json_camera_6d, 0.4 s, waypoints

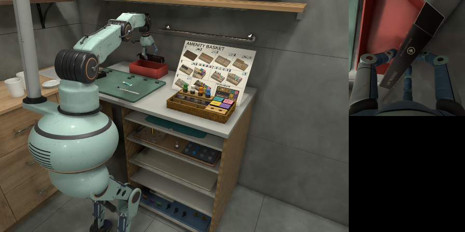R -174 -416 1614, 7 73 68, 47 -63 62, 38, tips 0 -32 147, 19 16 144, -19 15 145. Base. Camera 1390, 2 -87 -50
{"arm": {"position": [-0.174, -0.416, 1.614], "rotation": [-0.879, -0.276, 0.389, 0.471, -0.626, 0.621], "gripper": 0.038, "thumb": [0.000, -0.032, 0.147], "index": [0.019, 0.016, 0.144], "middle": [-0.019, 0.015, 0.145]}, "base": [0.000, 0.000, 0.000]}

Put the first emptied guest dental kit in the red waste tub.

{"arm": {"position": [-0.175, -0.379, 1.636], "rotation": [-0.879, -0.271, 0.393, 0.471, -0.624, 0.624], "gripper": 0.023, "thumb": [0.000, -0.019, 0.142], "index": [0.015, 0.009, 0.142], "middle": [-0.016, 0.009, 0.143]}, "base": [0.000, 0.000, 0.001]}
